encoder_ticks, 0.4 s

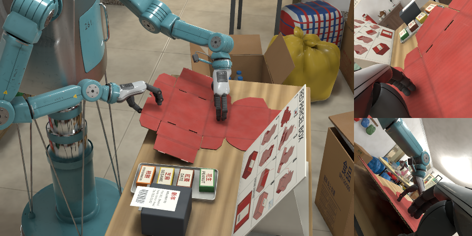R joints -20 26 -32 129 -18 -25 25, 332 -68 66, 47 28 -84, 72 43 55, 41, tips 16 19 125, 21 75 125, 4 75 125. L joints 49 5 -39 57 56 -65 -52, 545 20 20, 0 0 -100, -27 96 0, 68, tips 15 -5 125, 21 -88 126, 4 -89 126. Torso joints 327. Base. Camera 711 -1530 1020, -16 82 -55, 98 19 0
1821,2343,1680,3512,1844,1769,2327,41,16,19,125,21,75,125,4,75,125,2603,2100,1606,2695,2689,1303,1460,68,15,-5,125,21,-88,126,4,-89,126,327,0,0,2048

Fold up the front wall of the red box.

1792,2310,1705,3429,1811,1878,2334,41,16,19,125,21,75,125,4,75,125,2551,2158,1603,2876,2667,1246,1554,72,15,-4,125,21,-90,126,4,-91,125,328,0,0,2048
